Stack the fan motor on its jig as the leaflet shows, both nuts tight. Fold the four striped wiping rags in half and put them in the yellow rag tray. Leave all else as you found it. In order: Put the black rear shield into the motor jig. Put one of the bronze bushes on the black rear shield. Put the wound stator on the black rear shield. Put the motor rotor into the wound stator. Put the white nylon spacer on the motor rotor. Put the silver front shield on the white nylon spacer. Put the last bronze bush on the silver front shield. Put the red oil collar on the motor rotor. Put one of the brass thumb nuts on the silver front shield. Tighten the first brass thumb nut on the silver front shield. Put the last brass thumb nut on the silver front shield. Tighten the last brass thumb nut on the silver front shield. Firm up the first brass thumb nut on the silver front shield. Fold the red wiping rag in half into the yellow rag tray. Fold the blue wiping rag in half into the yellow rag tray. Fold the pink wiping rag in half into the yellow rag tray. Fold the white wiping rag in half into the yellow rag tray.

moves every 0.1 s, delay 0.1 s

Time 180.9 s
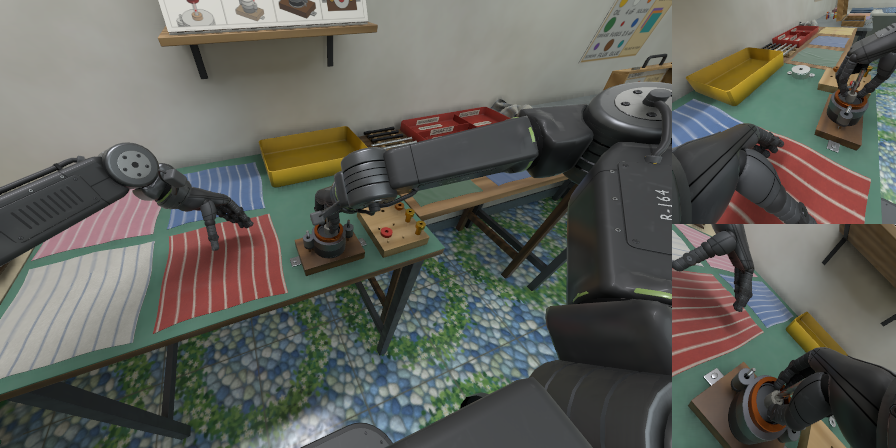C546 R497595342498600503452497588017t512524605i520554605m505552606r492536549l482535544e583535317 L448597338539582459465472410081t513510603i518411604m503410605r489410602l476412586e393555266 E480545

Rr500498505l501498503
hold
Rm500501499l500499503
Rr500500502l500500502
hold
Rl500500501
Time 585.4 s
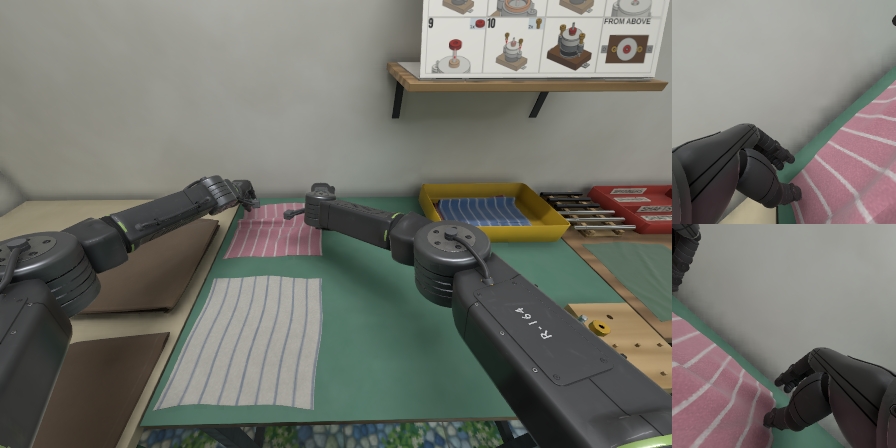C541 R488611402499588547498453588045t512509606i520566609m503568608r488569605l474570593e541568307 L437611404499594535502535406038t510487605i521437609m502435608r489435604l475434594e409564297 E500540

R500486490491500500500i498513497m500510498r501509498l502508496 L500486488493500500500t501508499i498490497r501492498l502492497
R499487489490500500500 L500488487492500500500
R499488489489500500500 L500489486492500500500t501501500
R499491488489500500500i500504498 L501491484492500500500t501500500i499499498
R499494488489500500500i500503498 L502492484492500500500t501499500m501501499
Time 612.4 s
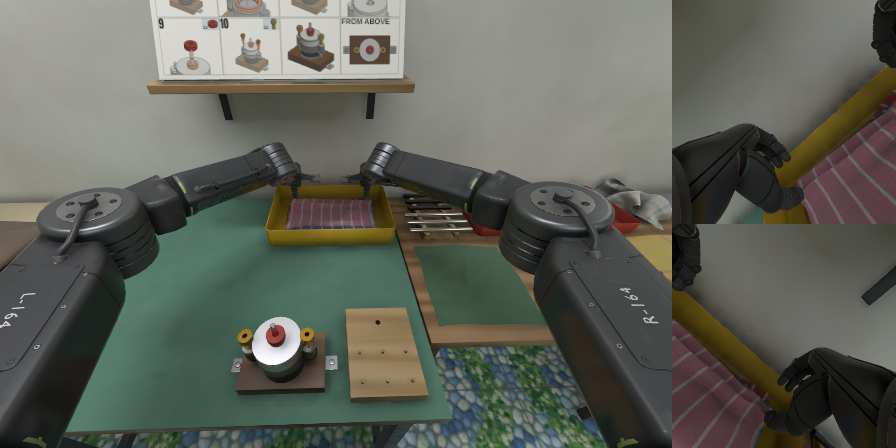C541 R521597402500597525498475597033t513517604i518562605m503562605r489562602l477564592e568552308 L473597401500597525502525403033t513484604i518439605m503438605r489438602l477436592e428554306 E500540

R502482480497500500500 L500482478497500500500
R502485482 L500485481
R502488486498500500500 L500488485498500500500
R501492490 L500492490
hold
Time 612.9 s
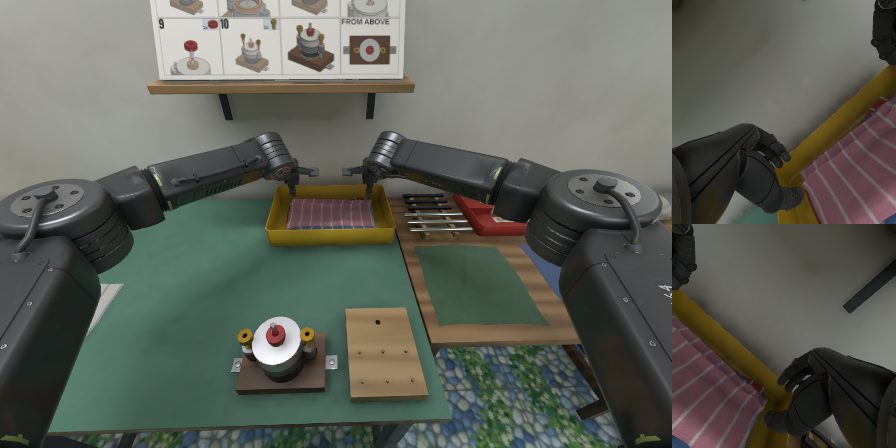C541 R522591395500598522497478598033t513517604i518562605m503562605r489562602l477564592e574547306 L473591394500598522502522402033t513484604i518439605m503438605r489438602l477436592e423550304 E500540

R500498497
hold
hold
R496498492t500494500i500505500m500505500r500506500l500505500 L496499492t500505500i500494500m500495500r500495500l500495500e495496498
R493498484499500500500t500489500i500511500m500511500r500511500l500511500 L492498484499500500500t500511500i500488500m500489500r500489500l500489500
R488497472498500500500t500484500i500516500m500516500r500515500l501512499 L487497473498500500500t500516500i500484500m500484500r500485500l501488499
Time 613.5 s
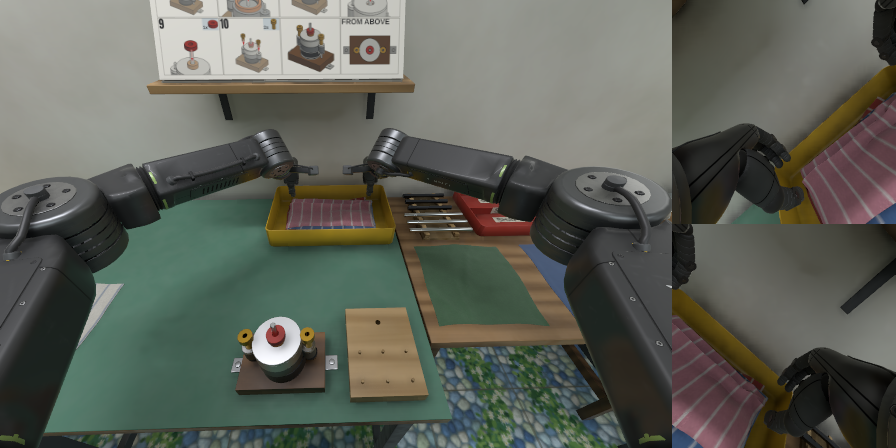C541 R522590394500598521498479598034t513516604i518563605m503563605r489563602l477565592e575547306 L473590392500598521502521402034t513484604i518438605m503437605r489437602l477435592e422549304 E500540

R483497464t500482500i500518500m500518500r500516500l501512497 L483496464t500518500i500482500m500482500r500482500l501487497
R479497459497500500500t500483499i500516499m500517500r500515500l500512495 L479497459497500500500t500517499i500485499m500483500r500483500l500489495
R477498458497500500500 L476498458496500500500i500490499l499490496
R474499458496500500500i500505499r500507499l499507496 L473499459i500495499l499494497
R471500460496500500500 L471500461496500500500e466495476
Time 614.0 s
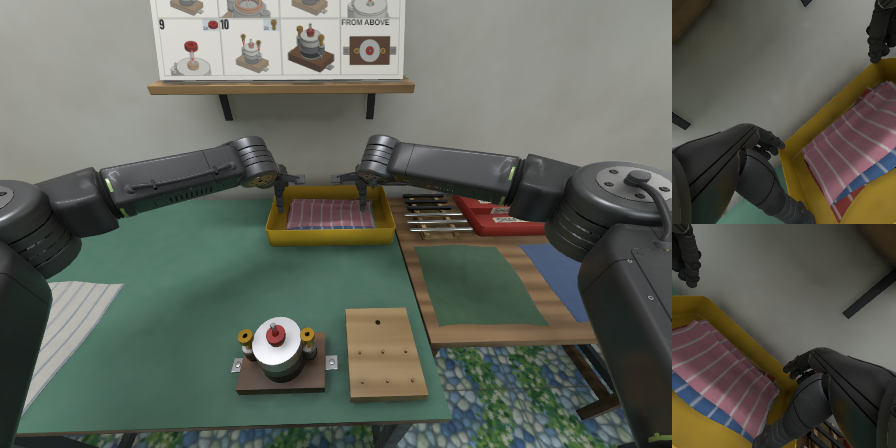C541 R516589381500598519498481598081t513492604i518587605m503587605r489585603l477584588e578544304 L466589380500598519502519402081t513508604i518414605m503413605r489413603l477417588e410547298 E500540

R469501461496500500500 L470500462496500500500e466497474
R468501462496500500500r500501500e484488502 L469501462495500500500e467498473
R468501462496500500500e480479501 L468501463
R468501462496500500500e476470499 L468501463496500500500
R469501462496500500500e473467497 L468501463496500500500
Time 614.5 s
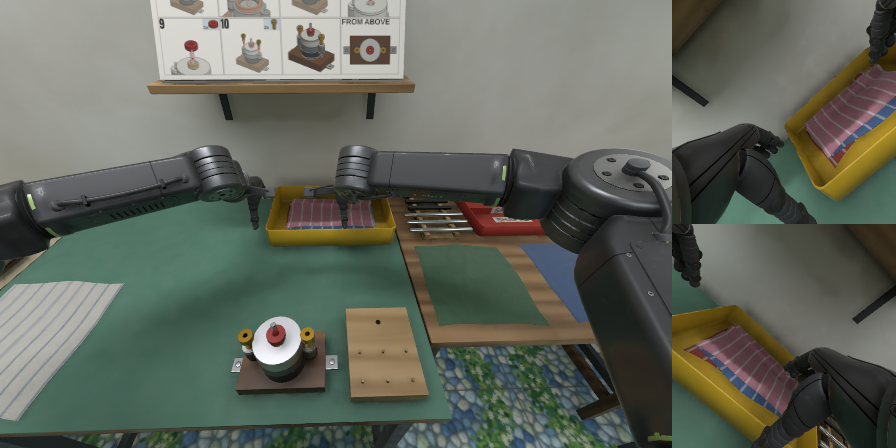C541 R504590367500599514498486599081t513491604i518589604m503588605r489589602l477585587e574540305 L455590366500599514502514401081t513509604i518412604m503412605r489411603l476413586e396546288 E500540

R469501462496500500500e472471497 L468501463495500500500
R470501462496500499500 L468501463
R470501463496500500500 L468501463496500500500
R469501463e471483497 L468501463496500500500
R470501464497500500500e470484496 L469501464496500500500
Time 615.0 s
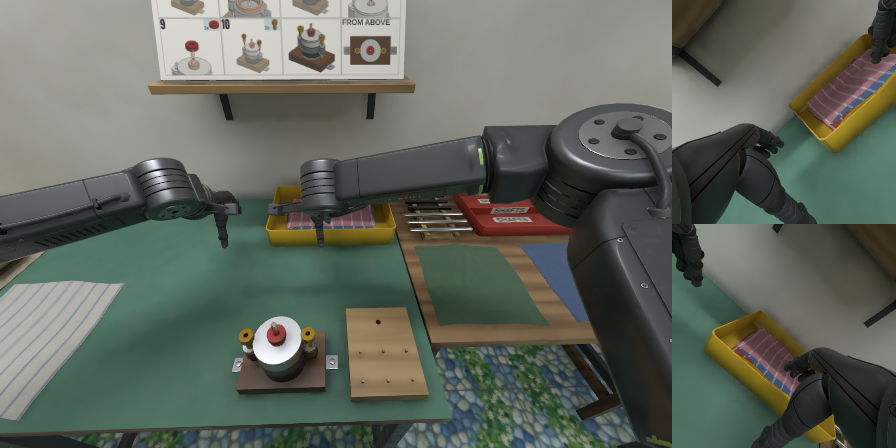C541 R492590352500600509498491600081t513491604i518588604m503588605r489589602l477585587e564530304 L443590352500599510502510401081t513509604i518412604m503412605r489411603l476413586e385548274 E500540

R474500468497500500500e473485496 L474500469496500500500
R481500475e478488496 L480500475
R489500484498500500500e486491497 L488500485
L495500492
hold
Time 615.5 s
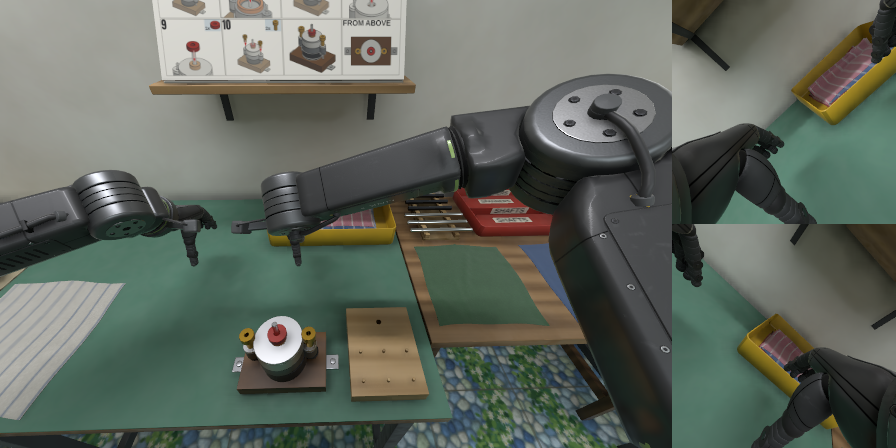C541 R482591341500600506498494600081t513491604i518588604m503588605r489589602l477585587e555525303 L433591341500600506502506400081t513509604i518412604m503412605r489411603l476413586e378550262 E500540

hold
hold
B499502500
B498507500
B495515501
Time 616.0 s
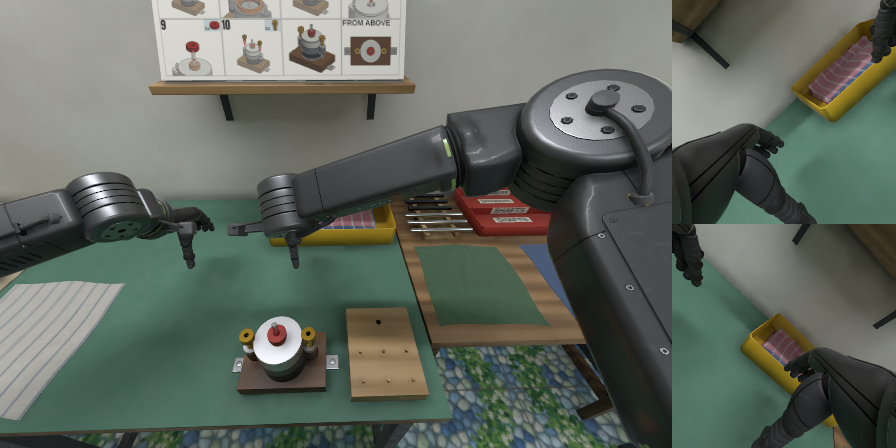C541 R482591340500600505498495600081t513491604i518588604m503588605r489589602l477585587e554524302 L432591340500600505502505400081t513509604i518412604m503412605r489411603l476413586e378550261 E500540

B492524501
B490533501
B488540501
B485546502
B483552502
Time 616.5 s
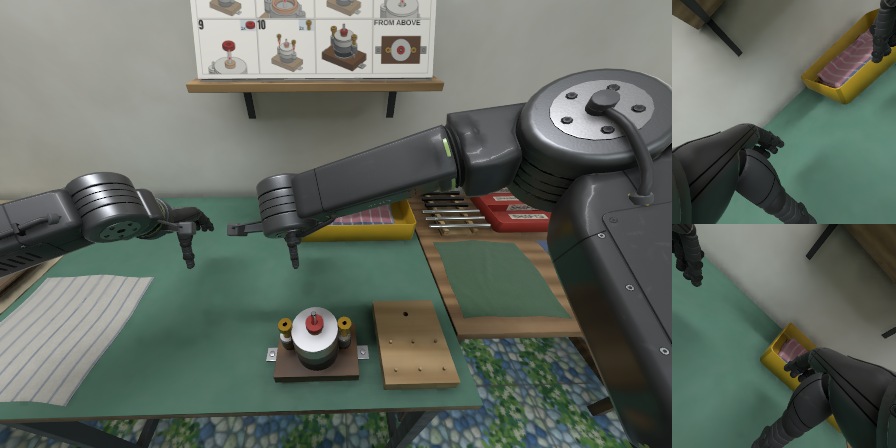C541 R482591340500600505498495600081t513491604i518588604m503588605r489589602l477585587e556524303 L432591340500600505502505400081t513509604i518412604m503412605r489411603l476413586e380550262 E500540

B482557502
B481561502
B479564503
B478565503
B478566503
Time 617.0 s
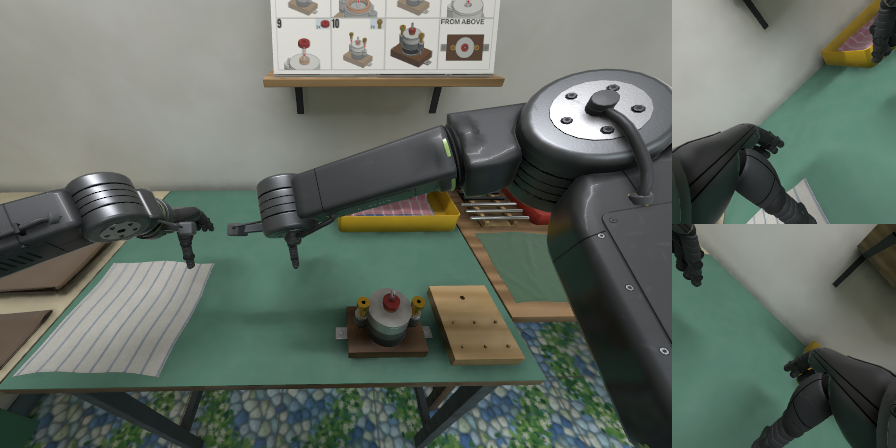C541 R482591340500600505498495600081t513491604i518588604m503588605r489589602l477585587e557524303 L432591340500600505502505400081t513509604i518412604m503412605r489411603l476413586e381550262 E500540

B479566502
B480565502
B480562502
B481558503
B483553502
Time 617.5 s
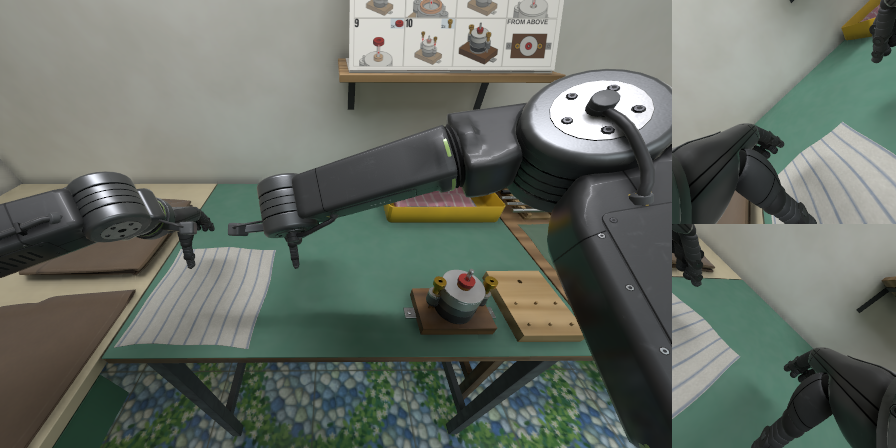C541 R482591340500600505498495600081t513491604i518588604m503588605r489589602l477585587e558524303 L432591340500600505502505400081t513509604i518412604m503412605r489411603l476413586e382550263 E500540

B485548502
B487542502
B489534502
B491526501
R502499499 B494518500
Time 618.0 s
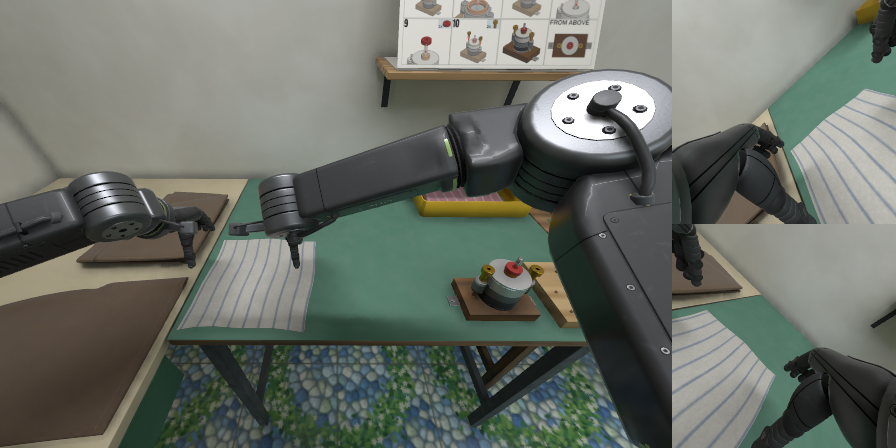C541 R482591341500600505498495600081t513491604i518588604m503588605r489589602l477585587e557524303 L433591341501600506502505400081t513509604i518412604m503412605r489411603l476413586e380550262 E500540

B497510500
hold
hold
hold
hold
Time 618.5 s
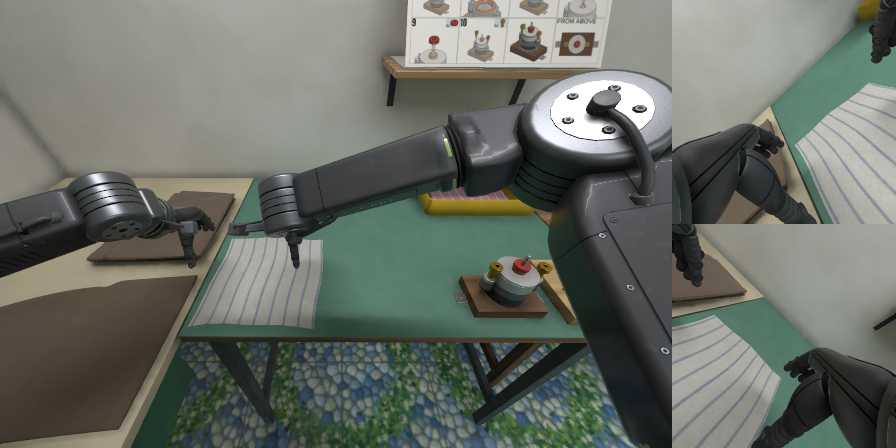C541 R482591341500600505498495600081t513491604i518588604m503588605r489589602l477585587e554524302 L433591340500600505502505400081t513509604i518412604m503412605r489411603l476413586e378550262 E500540

hold
R502505500 L502505500
R504512501499501500500 L505511503499501500500
R507521503498501500500 L507520505498501500500
R508527504498502500500 L508526507498502500500
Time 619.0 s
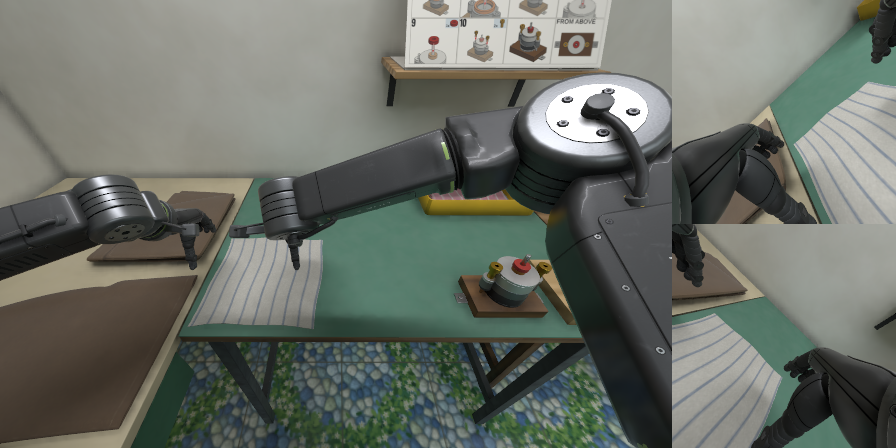C541 R482593341500600505498495600081t513491604i518588604m503588605r489589602l477585587e554525303 L433593341500600505502505400081t513509604i518412604m503412605r489411603l476413586e378550262 E500540

R508531504497502500500 L508531507498502500500
R507532504 L508533507498502500500
R506534503 L507534505
R504533502 L505534503
R503529500 L503529501
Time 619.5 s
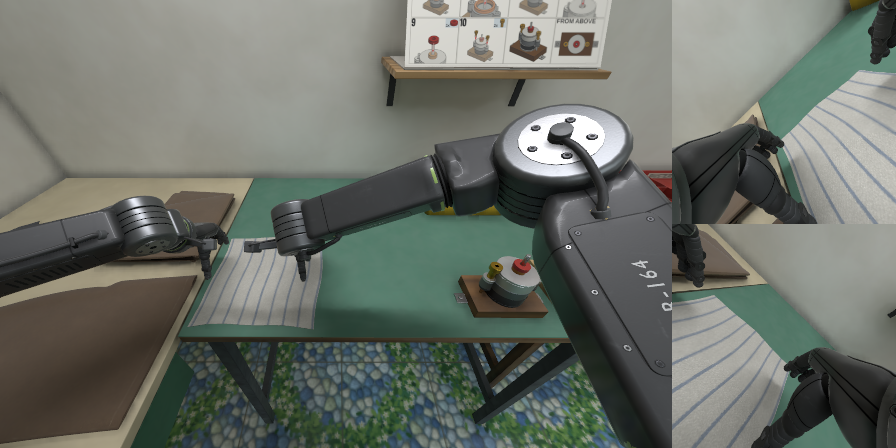C541 R484605342500600502500498600081t513491604i518588604m503588605r489589602l477585587e554531305 L435605344501600502500502400081t513509604i518412604m503412605r489411603l476413586e380553267 E500540

R502523499 L502523500
R501517499 L501517499
R501513499 L501513499
R501511499 L501511499
R501510499 L501510499
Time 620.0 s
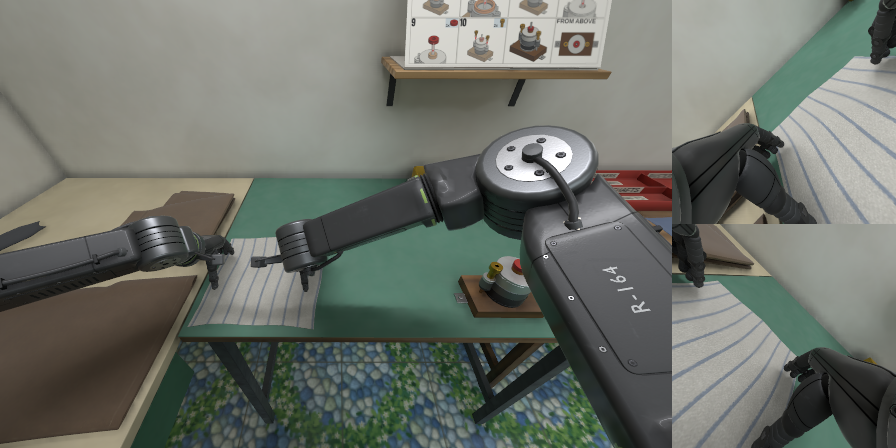C541 R485614343500600502500498600081t513491604i518588604m503588605r489589602l477585587e553537307 L436614344501600502500502400081t513509604i518412604m503412605r489411603l476413586e381556268 E500540

R501510499 L501510499
R501510499 L501509499e502500504
hold
L501503499
hold
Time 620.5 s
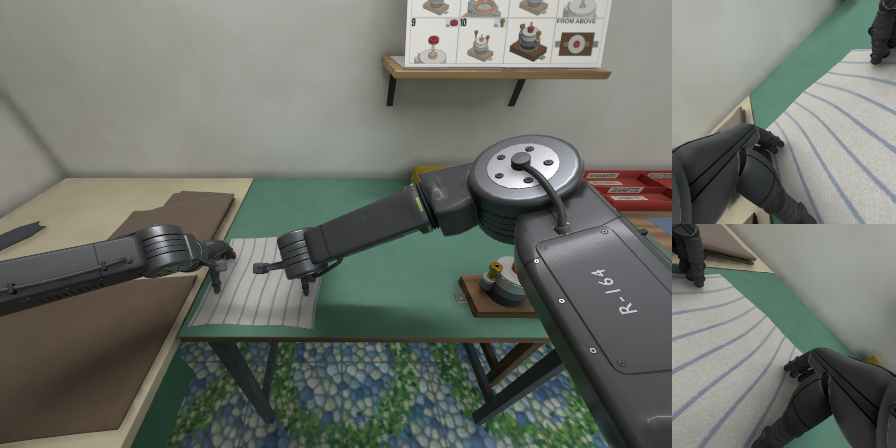C541 R485617343500600502500498600081t513491604i518588604m503588605r489589602l477585587e552539308 L436617344501600502500502400081t513510604i518412604m503412605r489411603l476413586e381557269 E500540

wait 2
Rt500508501i500495501m500494500r500494500l500494503 Lt500491501i500508501m500506500r500504499l501504502
Rt500514501i500489501m500489500r500488500l500489504 Lt500486501i500514501m500511500r500510499l501508504
Rt500515501i500487501m500488500r500488500l500489504 Lt500485501i500514500m500512500r500511500l501509504
Rt500513500i500489500m500488500r500488500l500491502 Lt500486500i500511499m500513500r500512500l500508503
R501501500t500511500i500490499m500489500r500495500 Lt500488500i500504500m500512500r500511500l500509502
